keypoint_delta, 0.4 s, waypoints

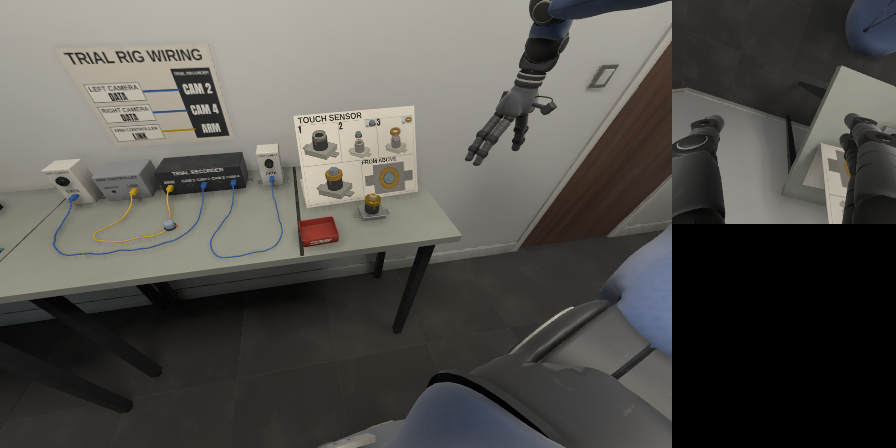R 483 346 701, 0 100 0, -90 0 -43, 152, tips 0 -92 177, 15 90 178, -15 90 178. Base. Camera 548, 0 68 74, 100 0 0

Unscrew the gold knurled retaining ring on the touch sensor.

R500502500500500500500500500t500500500 B432567604
